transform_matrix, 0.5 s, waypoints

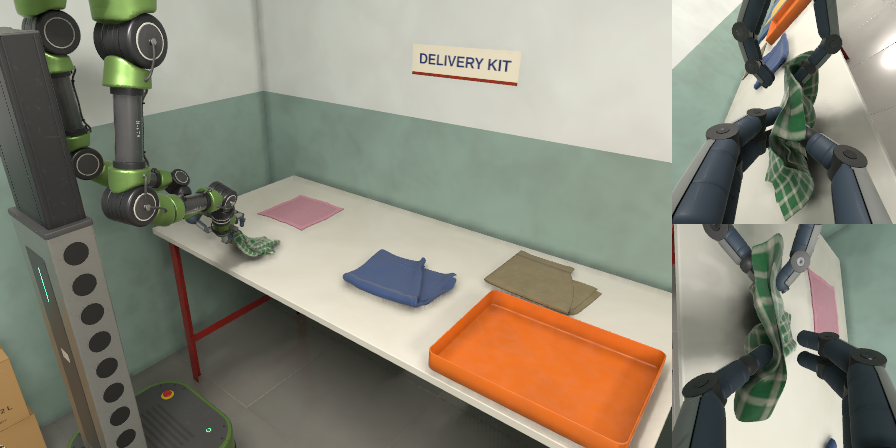R 420 -61 934, 70 45 -56, 63 0 78, 23, tips 0 -20 143, 12 21 145, -12 20 145. L 419 18 929, 37 -88 -30, -64 -1 -77, 0, tips 0 10 146, 12 -8 147, -12 -7 147. Base. Camera -529 -1392 1704, 67 61 -43, 67 -75 -2
right matrix: -0.351 0.628 0.695 0.420 0.894 0.003 0.448 -0.061 0.279 0.779 -0.562 0.934; gripper: 0.023; thumb: 0.000 -0.020 0.143; index: 0.012 0.021 0.145; middle: -0.012 0.020 0.145
left matrix: -0.673 -0.643 0.367 0.419 -0.472 -0.008 -0.881 0.018 0.569 -0.766 -0.298 0.929; gripper: 0.000; thumb: 0.000 0.010 0.146; index: 0.012 -0.008 0.147; middle: -0.012 -0.007 0.147
base: 0.000 0.000 0.000

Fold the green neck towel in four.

right matrix: -0.372 0.618 0.693 0.427 0.883 0.004 0.470 -0.081 0.288 0.786 -0.547 0.931; gripper: 0.034; thumb: 0.000 -0.026 0.146; index: 0.012 0.025 0.147; middle: -0.012 0.025 0.147
left matrix: -0.673 -0.642 0.367 0.425 -0.473 -0.007 -0.881 0.018 0.569 -0.766 -0.299 0.927; thumb: 0.000 -0.020 0.128; index: 0.012 0.016 0.134; middle: -0.012 0.017 0.135
